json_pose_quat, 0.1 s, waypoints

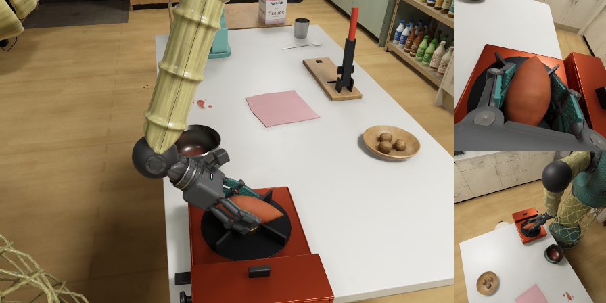R 473 -452 108, 43 -64 -63, -83 -56 0, 63. Camera -11 -744 707, 64 46 -62, 58 -82 0
{"arm": {"position": [0.473, -0.452, 0.108], "rotation": [0.201, 0.799, -0.423, 0.378], "gripper": 0.063}}

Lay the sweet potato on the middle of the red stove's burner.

{"arm": {"position": [0.472, -0.453, 0.108], "rotation": [0.201, 0.798, -0.424, 0.378], "gripper": 0.084}}
